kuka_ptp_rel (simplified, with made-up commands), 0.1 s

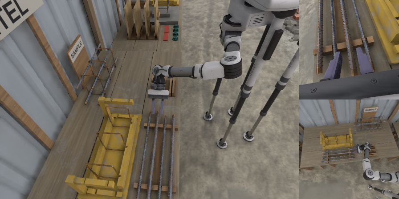R joints -66 100 106 106 131 93 -116, 765 288 56, 25 73 -64, 94 -33 0, 32. Torso joints 611. Base. Camera 881 903 873, -9 -66 -75, -98 21 -7

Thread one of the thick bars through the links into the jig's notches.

PTP_REL {A1 -0.25, A2 -0.73, A3 0.71, A4 -3.04, A5 0.74, A6 -2.46, A7 1.85}
